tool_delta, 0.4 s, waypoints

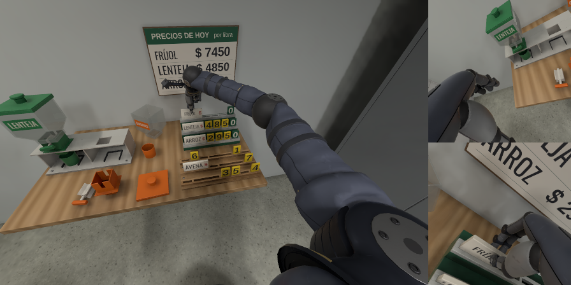R -112 386 693, -1 100 3, -17 -3 98, 3, tips 15 38 124, 24 56 125, 6 57 125, -10 42 56, -22 42 51. L -533 201 119, 0 100 0, 51 0 -86, 96, tips 15 12 123, 21 -106 124, 4 -106 125, -13 -107 122, -28 -104 102. Base. Head -31 41. Camera 1347, 0 65 76, 100 0 0

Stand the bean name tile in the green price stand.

R502500508500500500497t502515494i498491496m500493497r500500500l500500500 L499500501 B500500500
